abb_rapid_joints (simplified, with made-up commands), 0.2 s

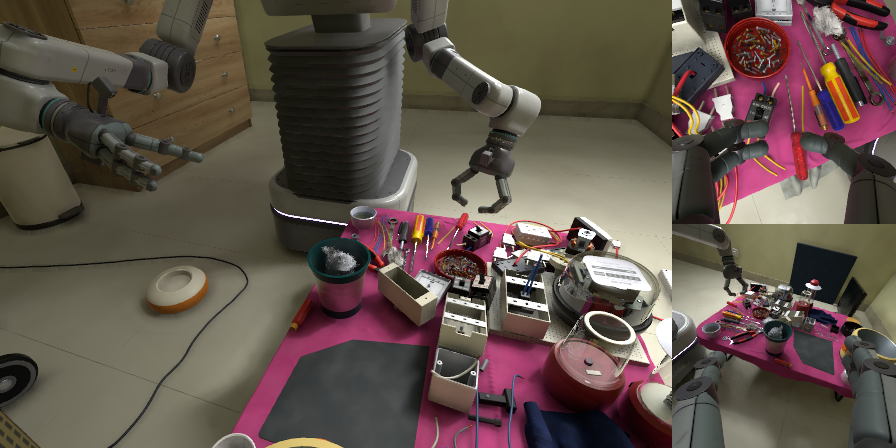R joints 59 13 -18 82 86 -93 2, 699 -53 549, -18 89 -41, 93 29 21, 126, tips 0 -75 146, 12 74 147, -12 74 147. L joints -14 -7 29 124 39 -69 33, 334 414 333, 37 -21 -90, -40 -91 5, 30, tips 0 25 130, 12 -22 130, -12 -23 131. Torso joints 9. Camera 1080 348 750, -79 -29 -55, -32 95 -4
T_ROB_R: MoveAbsJ [58.9,13.4,-17.7,81.7,86.0,-92.8,2.2], v10, fine, tool0;
T_ROB_R: g_MoveTo 126.1;
T_ROB_R: Set_thumb [0.0,-74.9,145.6];
T_ROB_R: Set_index [11.5,73.6,146.7];
T_ROB_R: Set_middle [-11.5,73.6,146.7];
T_ROB_L: MoveAbsJ [-14.0,-6.7,29.1,124.4,38.7,-69.3,33.1], v10, fine, tool0;
T_ROB_L: g_MoveTo 30.0;
T_ROB_L: Set_thumb [0.0,24.6,129.5];
T_ROB_L: Set_index [11.5,-22.4,130.4];
T_ROB_L: Set_middle [-11.5,-22.7,130.6];
Set_torso [9.1];

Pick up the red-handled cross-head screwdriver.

T_ROB_R: MoveAbsJ [58.9,13.5,-17.6,81.9,86.0,-92.8,2.3], v10, fine, tool0;
T_ROB_L: MoveAbsJ [-14.8,-6.5,23.9,125.2,26.2,-71.1,44.2], v150, fine, tool0;
T_ROB_L: g_MoveTo 27.0;
T_ROB_L: Set_thumb [0.0,22.6,128.5];
T_ROB_L: Set_index [11.5,-19.4,129.4];
T_ROB_L: Set_middle [-11.5,-18.7,129.6];
